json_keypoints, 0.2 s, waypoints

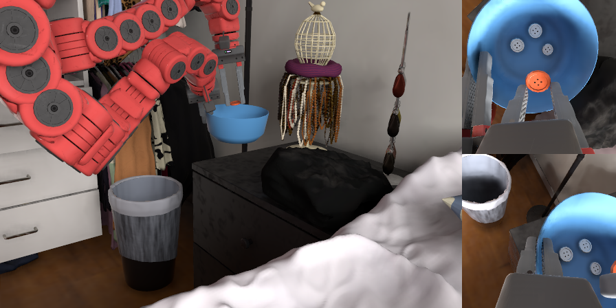R 651 144 718, 44 49 -75, 85 -49 18, 7. L 695 78 775, 10 -15 -98, 82 -54 16, 28. Camera -11 -865 1005, 57 77 -31, 81 -59 2
{"right": {"points": [598.9, 85.5, 808.5, 639.8, 151.0, 715.6, 662.7, 137.9, 720.4]}, "left": {"points": [683.5, 95.8, 892.7, 715.1, 65.1, 778.5, 675.4, 91.2, 770.7]}}

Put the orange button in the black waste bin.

{"right": {"points": [598.7, 85.4, 808.6, 642.8, 149.1, 716.4, 659.8, 139.4, 720.0]}, "left": {"points": [688.6, 129.1, 896.5, 715.7, 101.4, 781.5, 685.0, 121.6, 775.4]}}
